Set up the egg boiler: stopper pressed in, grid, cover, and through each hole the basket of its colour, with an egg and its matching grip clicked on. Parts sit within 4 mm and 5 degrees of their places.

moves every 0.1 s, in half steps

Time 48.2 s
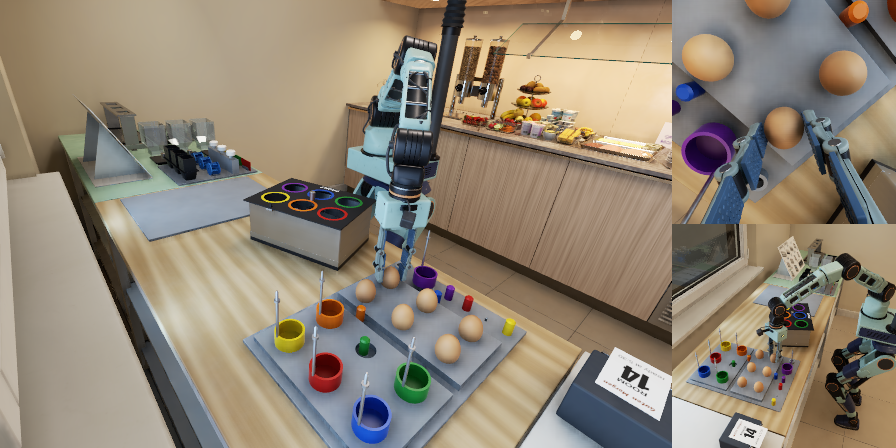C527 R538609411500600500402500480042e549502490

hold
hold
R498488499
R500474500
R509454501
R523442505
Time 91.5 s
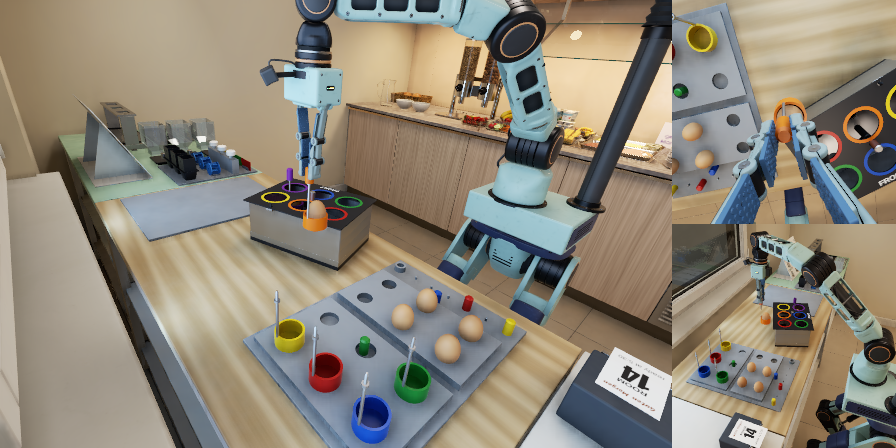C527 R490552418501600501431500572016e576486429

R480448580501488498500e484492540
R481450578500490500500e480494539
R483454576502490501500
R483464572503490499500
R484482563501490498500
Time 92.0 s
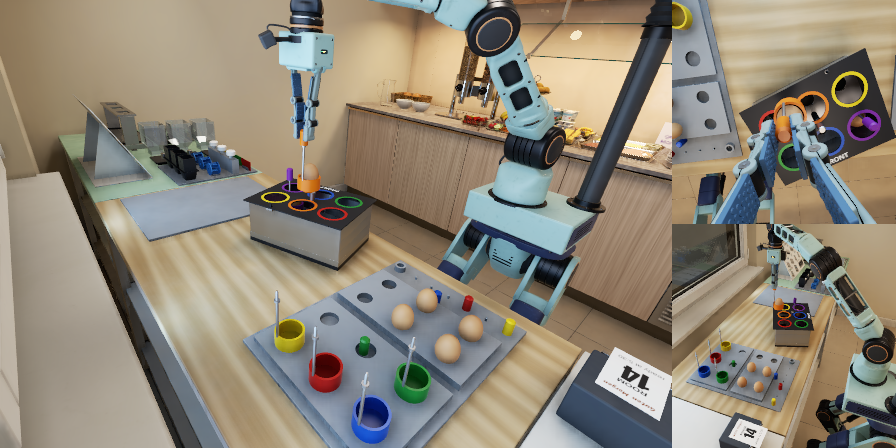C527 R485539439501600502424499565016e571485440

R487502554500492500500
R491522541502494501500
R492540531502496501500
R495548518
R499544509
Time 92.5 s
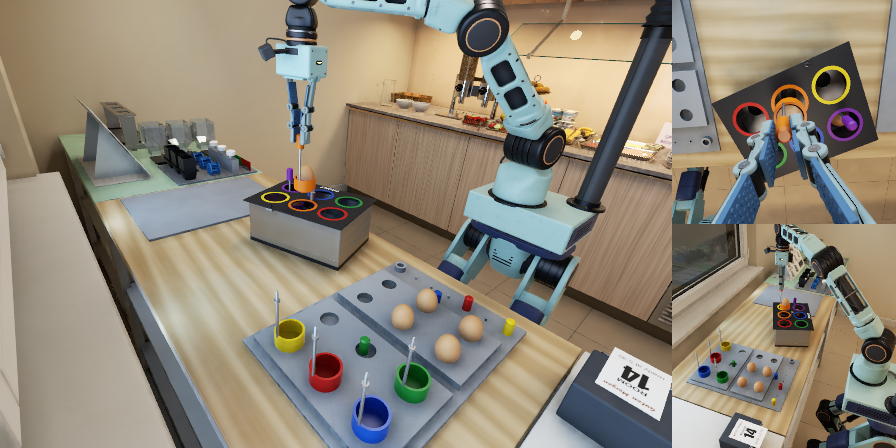C527 R482546450501600502421500561016e569485443

R499530502
R500520500
hold
hold
R500498500
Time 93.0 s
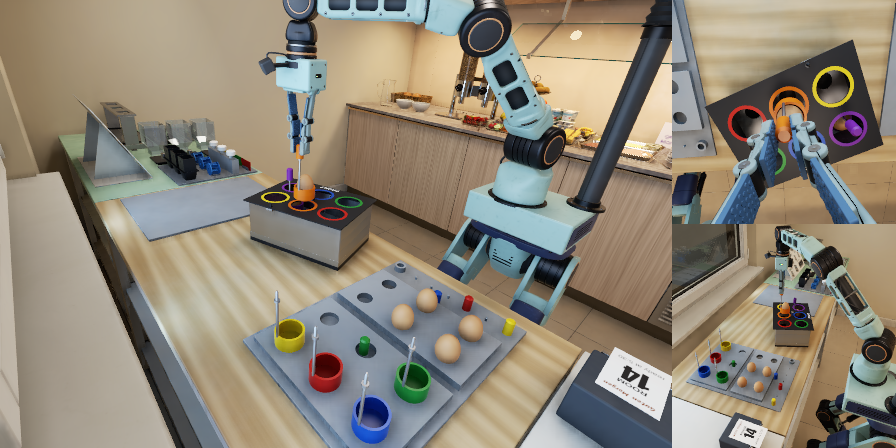C527 R482551450501600502421499561016e569485442

hold
R498502499
R496510500498500499500
R492524497
R494544498498500499500
R497562498e492514486
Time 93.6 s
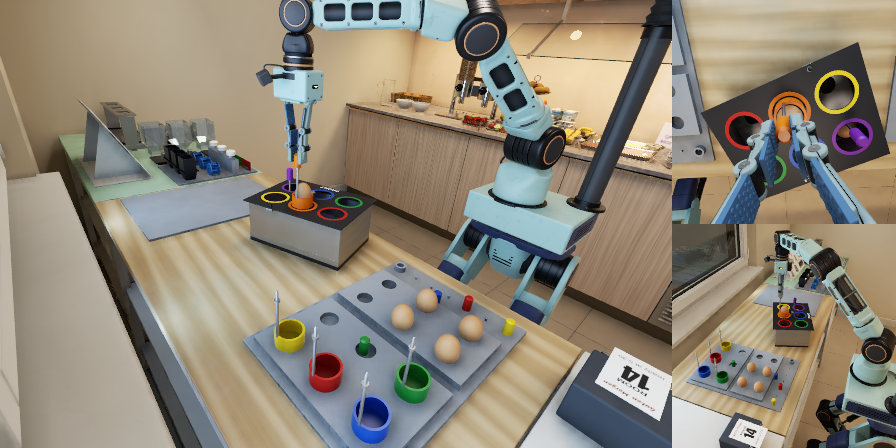C527 R481557449501600501421501561016e568487442

R498570499e493514484
R498568499e494514487
R500556500e495512490
R500542500
R500530500
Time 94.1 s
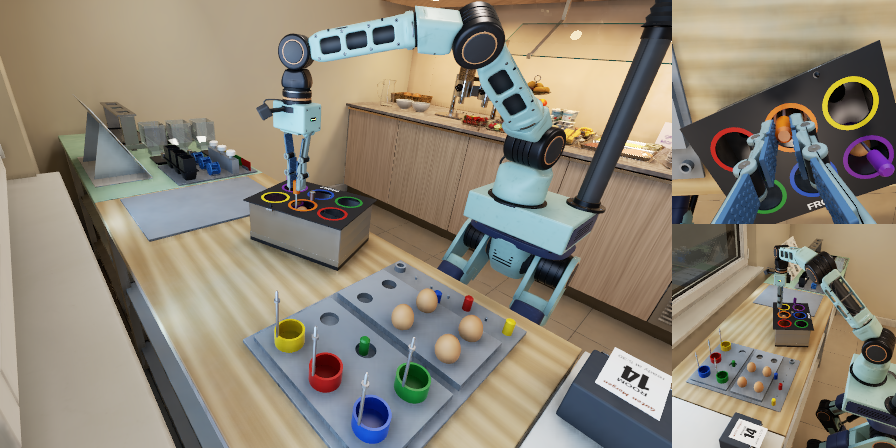C527 R481573449501600501421501561016e566490439

R500522500
R502512501
hold
hold
R500504500500500500514
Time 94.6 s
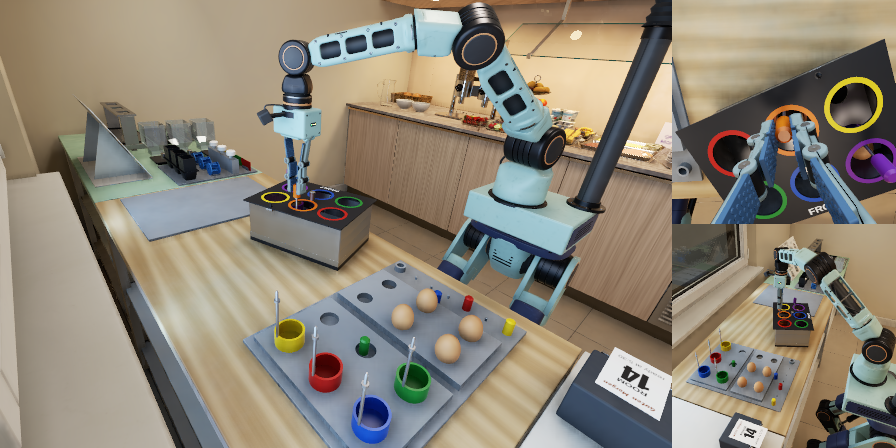C527 R481576449501600501421500561016e566491438

hold
hold
hold
R500496500
R500486500
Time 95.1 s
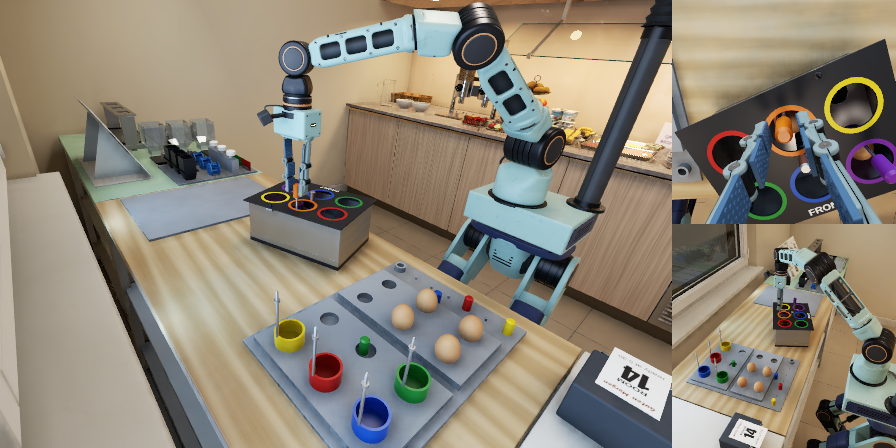C527 R481576449501600501421501561030e566491438

R501472498
R504454493500502500500
R514446485
R531464465500502500500
R547494444500504500530
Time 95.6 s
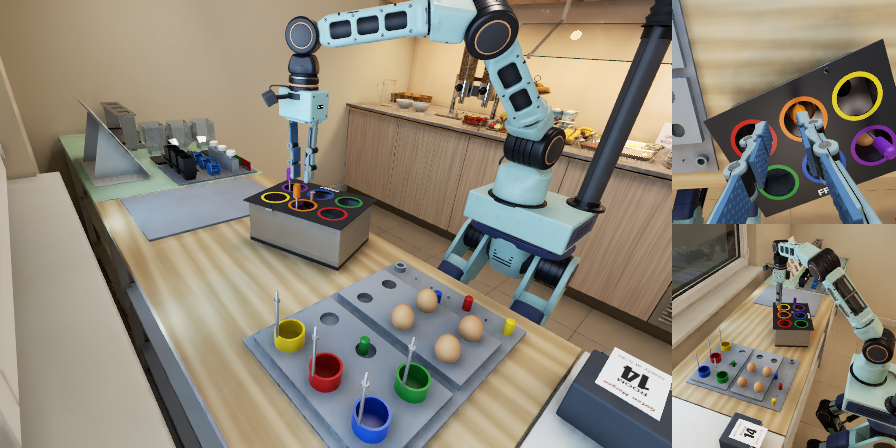C527 R486566444501600501422500562030e571486438

R559516429500504500500e553474460
R564526425500504500500e557476458
R569532421500504500500e557478462
R570532419500504500500e554480468
R569532421498504499500e551484471
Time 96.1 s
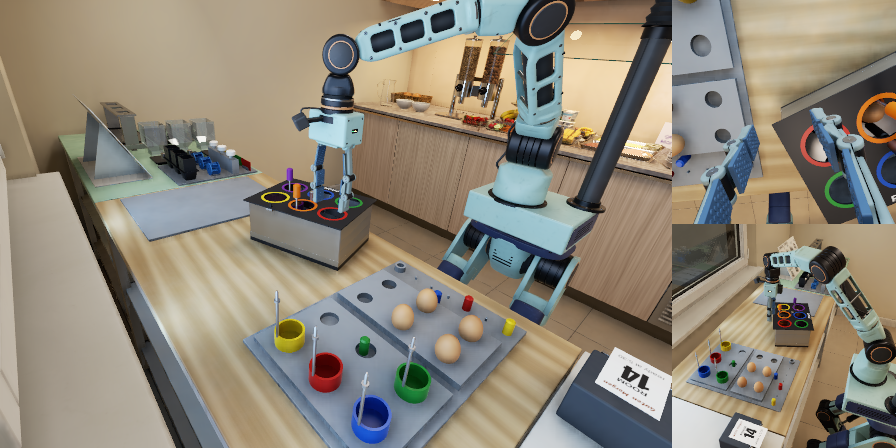C527 R502573425500600501424500565060e586479428

R569532421498506499500
R567530419
R568532418500504500500
R569532421500504500500
R569530421498504499500
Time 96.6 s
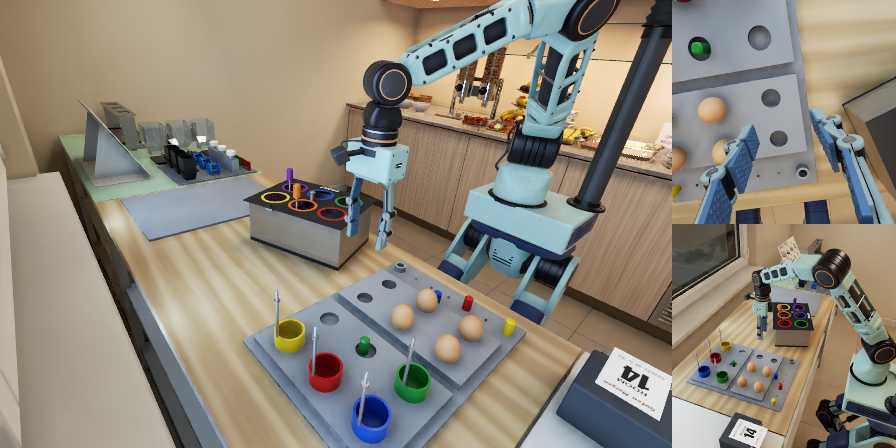C527 R523582401500600501427500568060e599477421

R568532418498506499500e541508469
R567532419e540512466
R567532419500504500500e538510470
R569532421500506500500e537512471
R569532421e535516470
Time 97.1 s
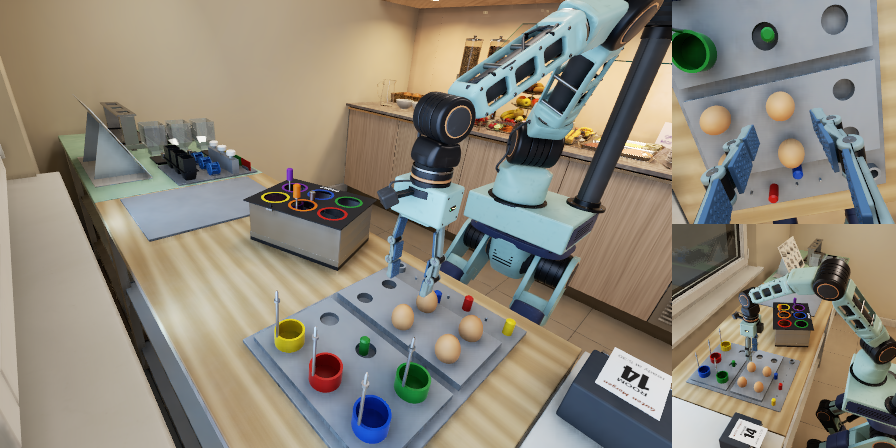C527 R542591379500600501431499572060e611479413

R569532421498504499500e535518470
R564530425498504499500e533518471
R555526435498504499500e529518476
R542518453
R525510471
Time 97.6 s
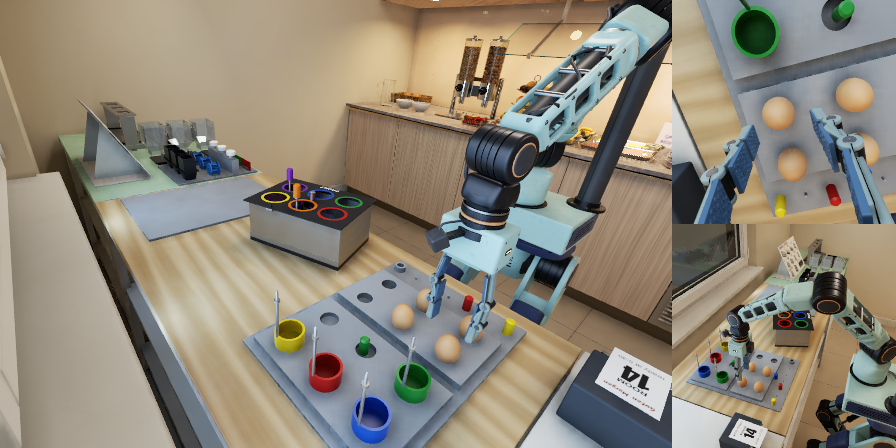C527 R557598362500600500433500574060e619484405

R510504488
R502502497
R500500500
hold
R500502500
R497512501
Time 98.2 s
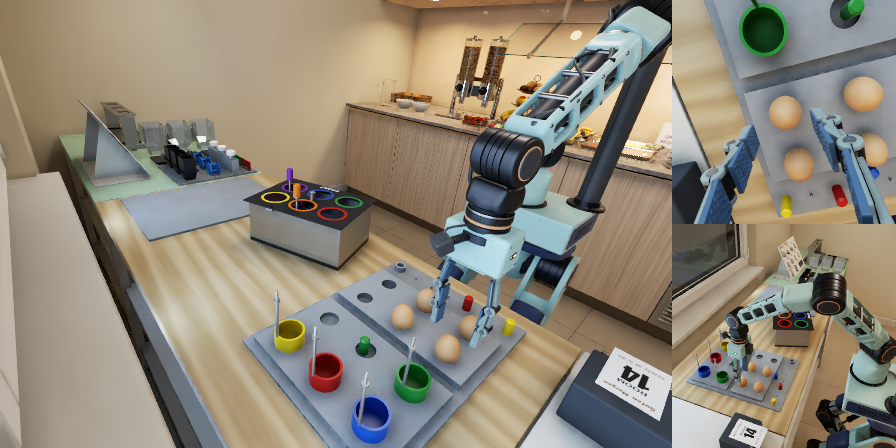C527 R557599361500600500433500574060e619485405

R497524501500500500493
R496534500
R496540500
R497536501
R499526502
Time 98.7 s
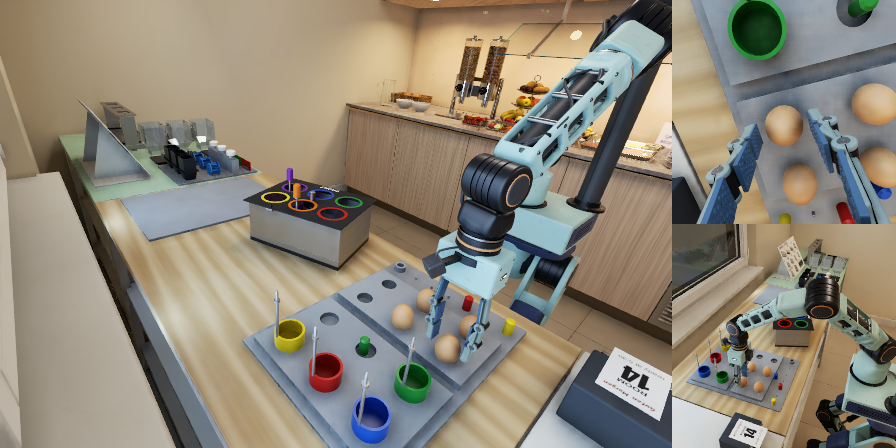C527 R556608361501600500433500574053e617489402

R500514500
hold
R500500500
R500500500499500502486
hold
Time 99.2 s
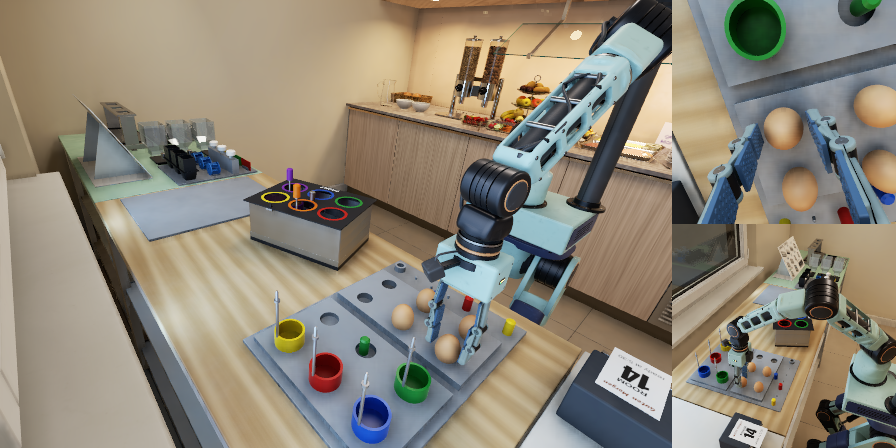C527 R556609361500600500433500574046e616489401

hold
hold
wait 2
R499488502
R498474499
R493452493
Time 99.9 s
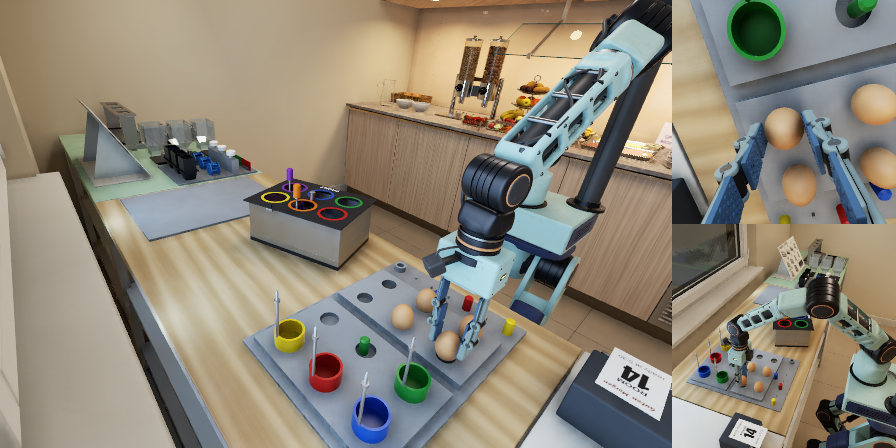C527 R556606361500600500433500574042e617488402

R484440485
R463450469e486512491
R444474453
R437498446
R441508451
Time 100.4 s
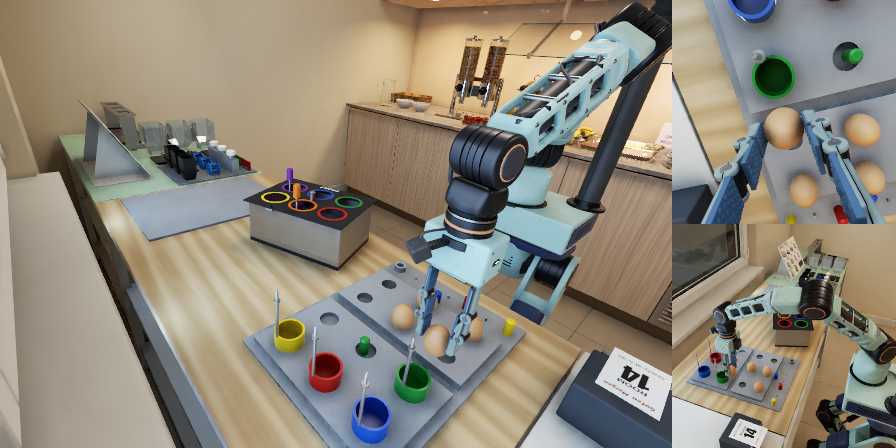C527 R545597351500600500433500574042e611493399

R457508463
R474506477
R489502488
hold
R500500500
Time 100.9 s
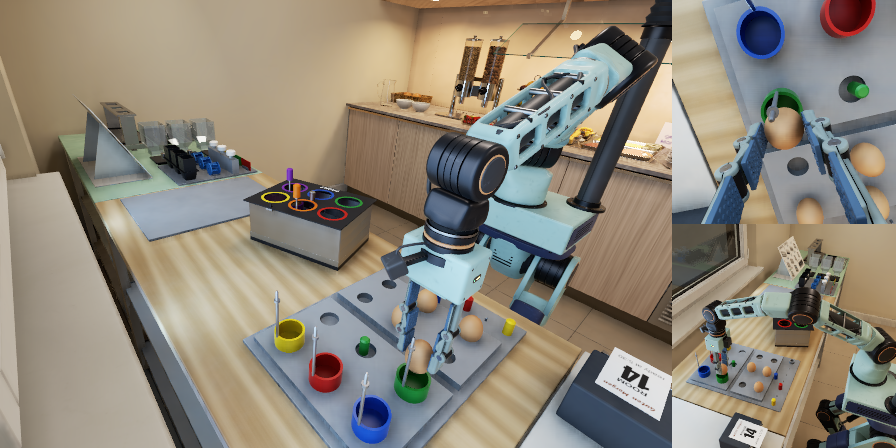C527 R538598345500600500433500574042e604500396

hold
R500500500
R499510497
R496520495
R494530494
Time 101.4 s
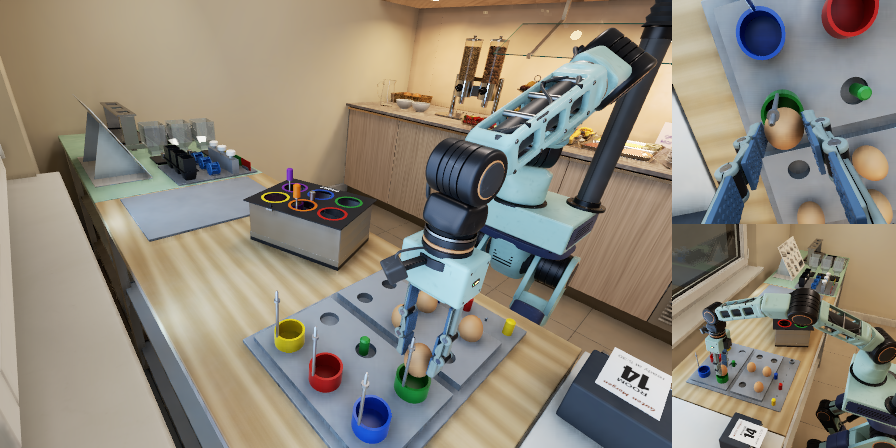C527 R538600345500600500433500574042e604501396

R494534494
R498530496
R498518499
R500508500
hold
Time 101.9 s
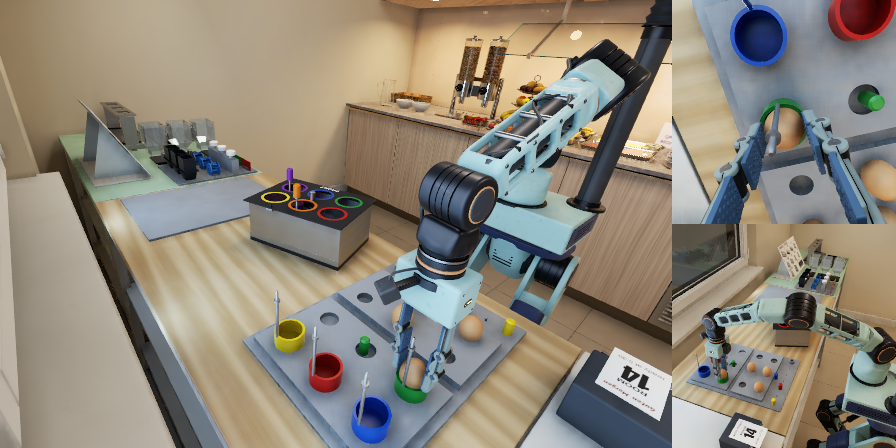C527 R537607344500600500433500574042e602505394

hold
R502500501500500500511
hold
R500500500
hold
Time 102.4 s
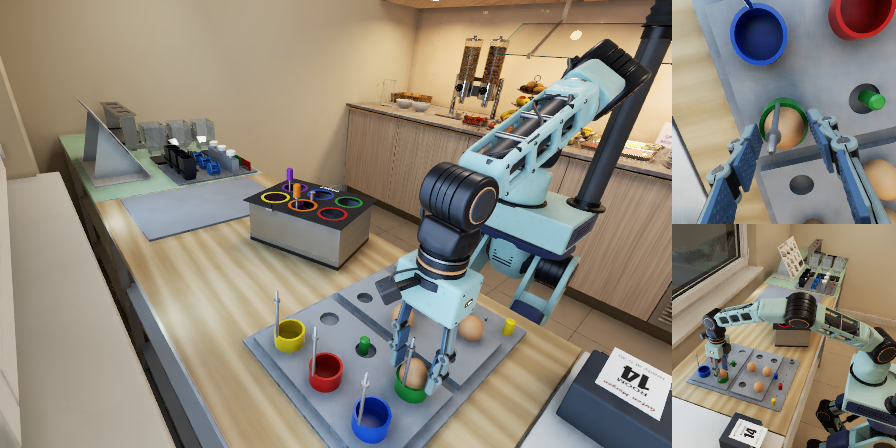C527 R538607344500600500433500574053e602505394

R500498500
R500488500
R500470500
R500442500e509480508
R500418500e511472512
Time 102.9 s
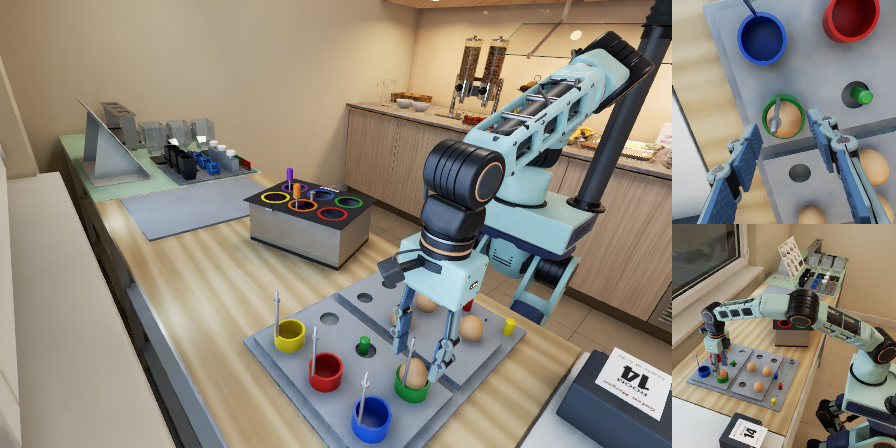C527 R537597344500600499433500574053e603502396

R497404505500502500500
R490400512500504500480
R480422525501506498500
R468454536501508498500
R455502549501512498500
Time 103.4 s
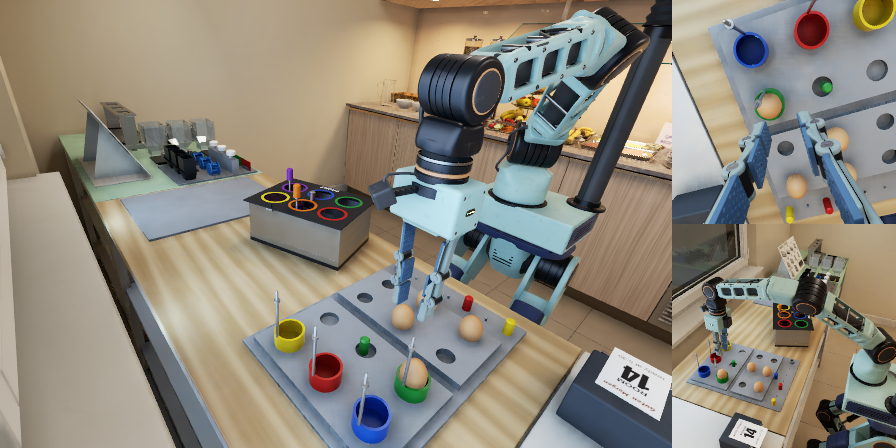C527 R532578350500600499437500578033e602494401

R450540556500514500500
R450568556500514500500
R455580552502514501500e475526494
R467586538502510501500e480534487
R482582522500506500500e482532487
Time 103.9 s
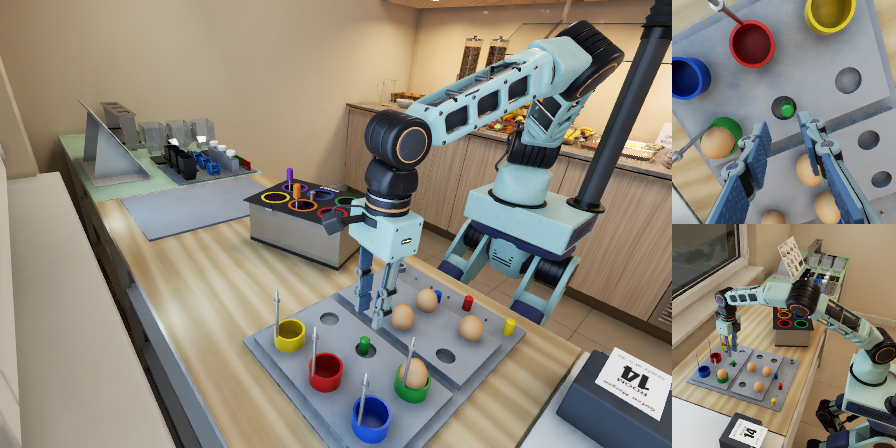C527 R521595363500600500446500584033e595499401

R493564512
R497538505
R500516500
R501506498
hold
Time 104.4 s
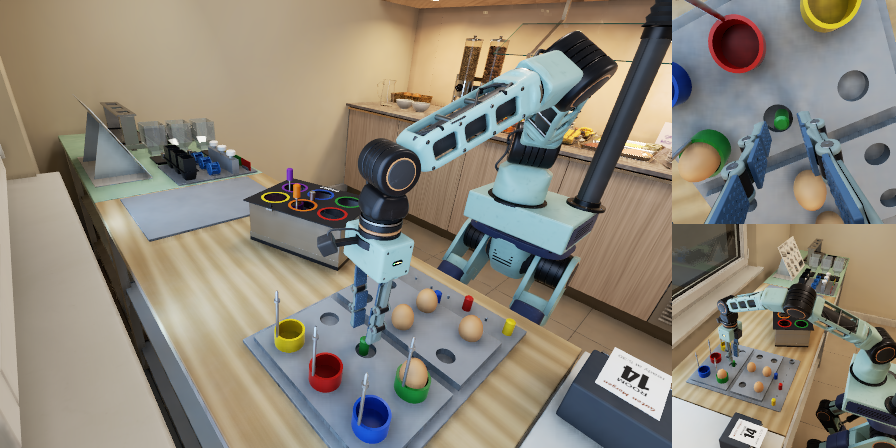C527 R520605364500600500447500585033e593503400

hold
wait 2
R500506500
R499516497500500500496
R499526497
R501530498
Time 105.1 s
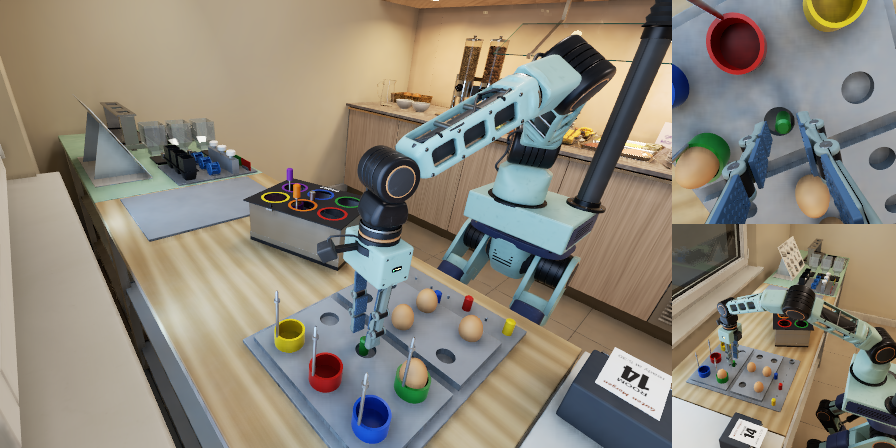C527 R520609364500600500447500585029e593504399

R501526498
R500518500
R500510500
hold
hold
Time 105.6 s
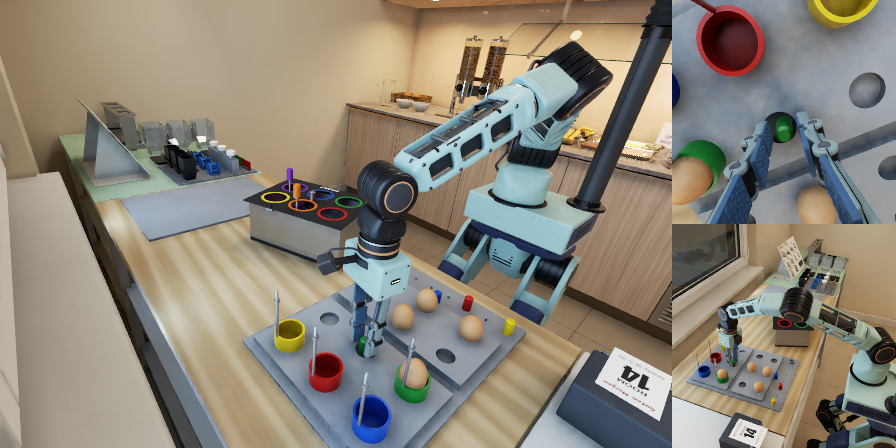C527 R520613364500600500447500585029e592506398

R500498500500500500471
hold
hold
hold
hold
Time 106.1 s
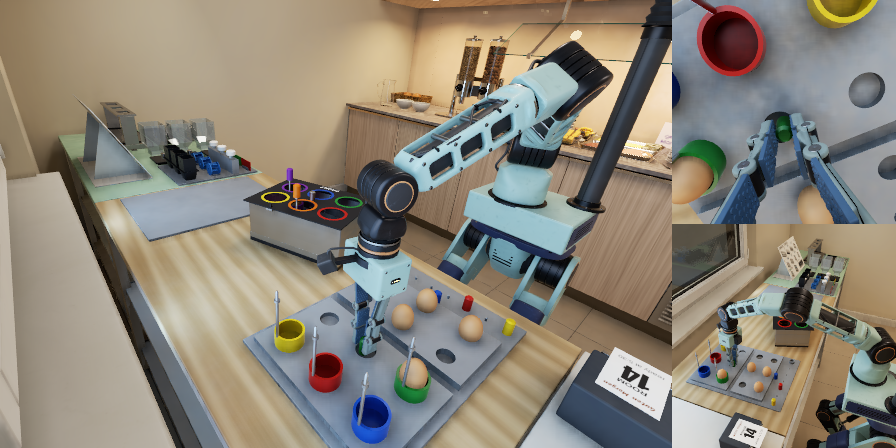C527 R520613364500600500447500585017e592506398

hold
hold
hold
R500488500
R500470500
R502442497
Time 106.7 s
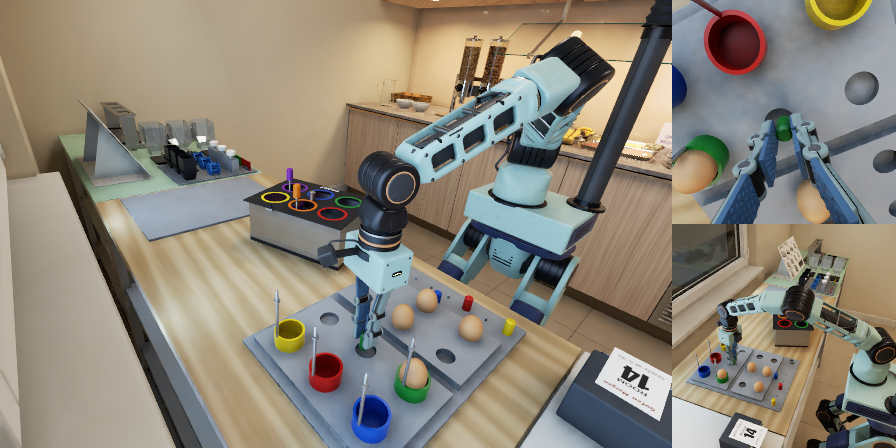C527 R520608364500600500447500585016e593504399

R506420490
R513406475e522472507
R522406462e522480502
R530414445e521488501
R534420434e515500495
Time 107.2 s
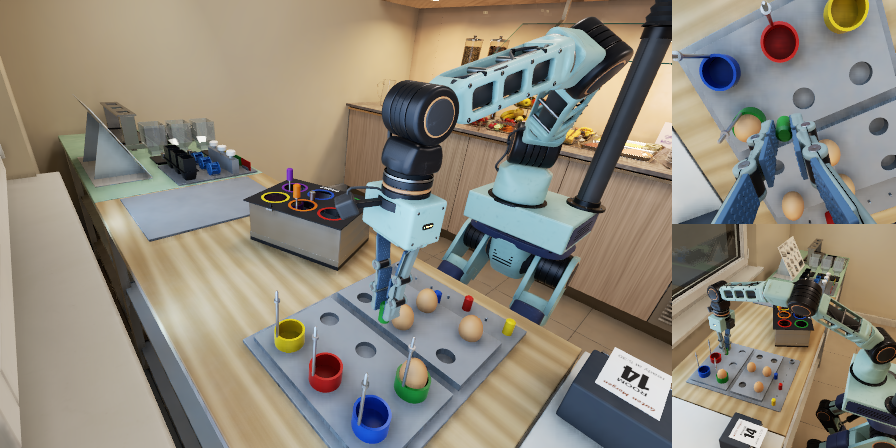C527 R526584353500600500447500585016e598498401

R535438433
R535452433
R528468449
R516482470
R506494487
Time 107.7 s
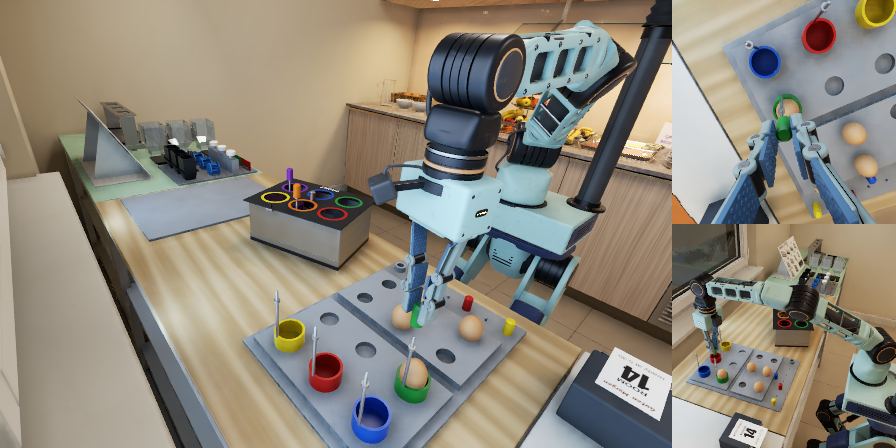C527 R533573340500600500447500585016e599501398

hold
hold
hold
R500510500
R501520498
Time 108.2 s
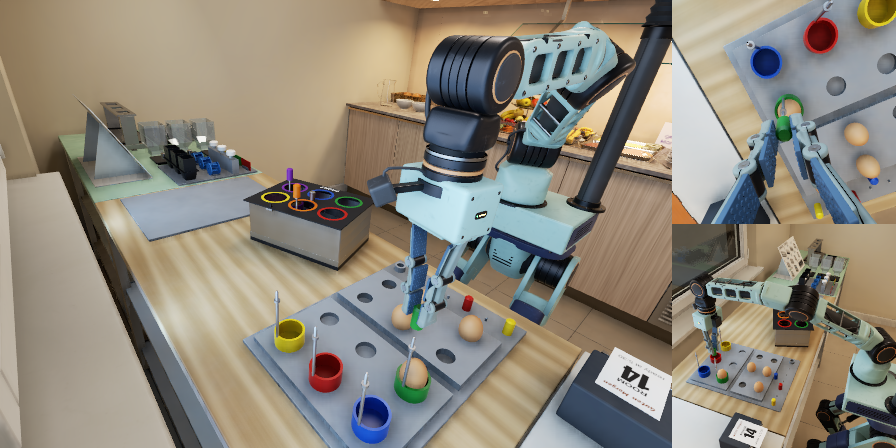C527 R533575340500600500447500585016e598501398

R499526497
R500526500
R500524500
R500518500
R500512500
